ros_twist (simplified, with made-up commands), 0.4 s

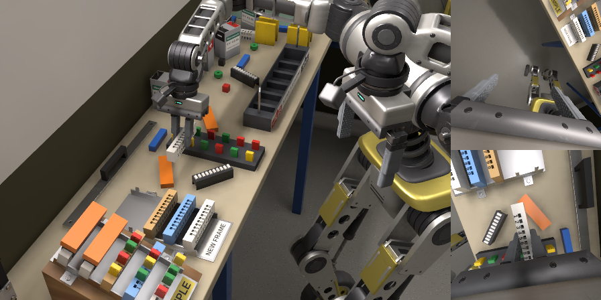R 473 -188 944, 13 16 -98, 77 -64 -1, 19. L 298 272 1222, 0 0 -100, 0 -100 0, 110. Base. Camera 688 782 1735, -24 -73 -64, -95 32 0

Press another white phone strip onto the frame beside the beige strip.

right_twist: {linear: {x: 0.190, y: 0.211, z: -0.009}, angular: {x: 0.00, y: 0.00, z: 0.00}}
right_gripper: {position: 0.000}
left_twist: {linear: {x: 0.000, y: 0.000, z: 0.000}, angular: {x: 0.00, y: 0.00, z: 0.00}}
left_gripper: {position: 0.110}
cmd_vel: {linear: {x: 0.000, y: 0.000}, angular: {z: 0.000}}
